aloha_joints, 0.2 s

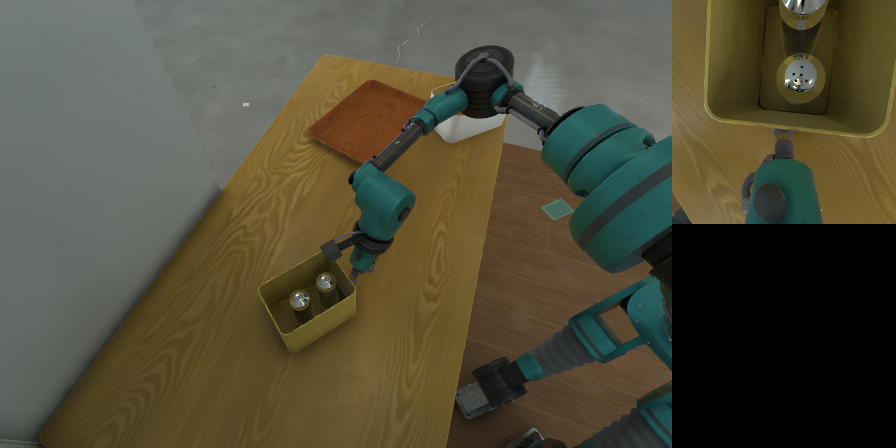R joints -22 84 37 113 -98 47 -9, 400 -340 37, 46 19 -87, 45 -89 4, 40. Torso joints 340. Camera 516 -80 638, -20 -54 -82, -92 40 -4
[-0.387, 1.465, 0.642, 1.964, -1.708, 0.815, -0.152, 1.00, 0.340]

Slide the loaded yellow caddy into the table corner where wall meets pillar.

[-0.388, 1.545, 0.611, 1.926, -1.696, 0.757, -0.109, 1.00, 0.340]
